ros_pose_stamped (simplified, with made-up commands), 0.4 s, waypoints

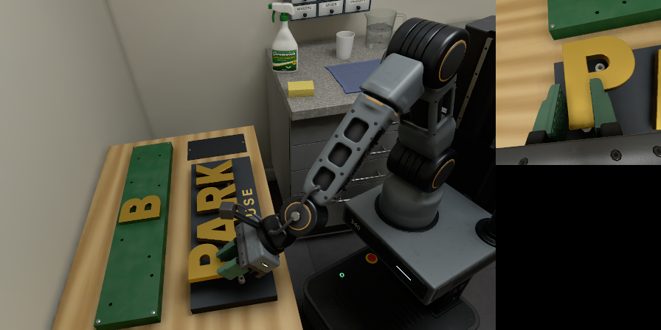R 566 2 944, 76 -27 -58, -34 -94 0, 27. Base. Camera 654 380 1523, -29 -70 -65, -89 45 -9
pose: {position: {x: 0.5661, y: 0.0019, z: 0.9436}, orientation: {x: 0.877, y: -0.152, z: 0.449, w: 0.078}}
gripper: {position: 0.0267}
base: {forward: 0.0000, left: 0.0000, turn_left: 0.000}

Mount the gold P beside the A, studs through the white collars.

pose: {position: {x: 0.5573, y: 0.0056, z: 0.9416}, orientation: {x: 0.876, y: -0.156, z: 0.449, w: 0.080}}
gripper: {position: 0.0000}
